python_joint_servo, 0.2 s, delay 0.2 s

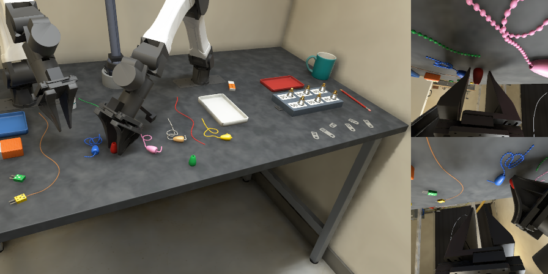R joints 14 -25 141 19 89 0, 347 -228 85, 68 18 -71, -24 97 1, 22. L joints 50 34 92 15 79 -13, 380 -111 13, 25 -60 -76, 92 39 0, 36. Camera 1101 -306 582, -69 44 -57, 46 88 12
right.servo_j([0.236, -0.437, 2.466, 0.329, 1.554, 0.004])
right.gripper.move(0.022)
left.servo_j([0.865, 0.589, 1.613, 0.255, 1.374, -0.230])
left.gripper.move(0.036)

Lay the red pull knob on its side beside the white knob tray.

left.servo_j([0.864, 0.591, 1.613, 0.245, 1.376, -0.230])
left.gripper.move(0.017)
